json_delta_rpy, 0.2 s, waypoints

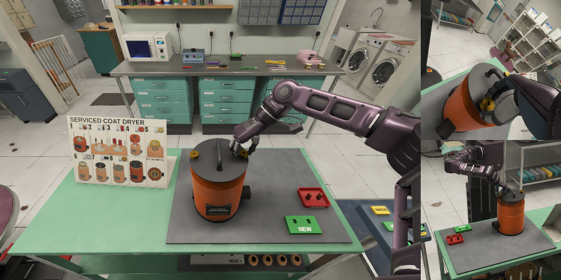R 484 -135 283, 0 0 -100, -12 99 0, 22, tips 12 20 104, 20 55 106, 5 55 105, -9 34 55, -18 33 50. Base. Camera 138 -8 653, 74 -6 -67, -8 -100 0

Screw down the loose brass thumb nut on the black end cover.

{"arm": {"position": {"x": -1.9, "y": -1.2, "z": 1.1}, "rotation": {"roll": 0.0, "pitch": -0.6, "yaw": -49.7}, "grip": 0.05, "thumb": {"thumb_x": 3.0, "thumb_y": 26.9, "thumb_z": -9.7}, "index": {"index_x": -2.0, "index_y": -16.0, "index_z": -5.1}, "middle": {"middle_x": -0.7, "middle_y": -14.6, "middle_z": -6.4}, "ring": {"ring_x": 0.0, "ring_y": 0.0, "ring_z": -3.4}, "little": {"little_x": 1.0, "little_y": 1.1, "little_z": -3.4}}}
